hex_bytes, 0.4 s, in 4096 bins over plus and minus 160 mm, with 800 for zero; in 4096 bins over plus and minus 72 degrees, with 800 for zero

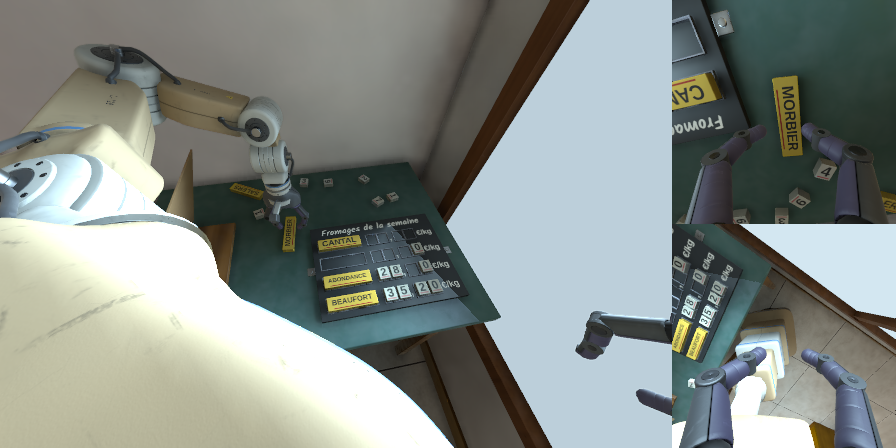R 317 298 20, 0 100 0, 64 0 -77, 40, tips 0 -29 146, 0 28 147. L -135 520 395, 1 100 0, -100 1 1, 40, tips 0 29 146, 0 -28 147. Base. Head 40 52. Camera 1432, 0 79 61, 100 0 0

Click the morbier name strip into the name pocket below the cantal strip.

800800800800800800AF08008008008008008007C18478448007FD7B1AD0800800800800800800800800800800800
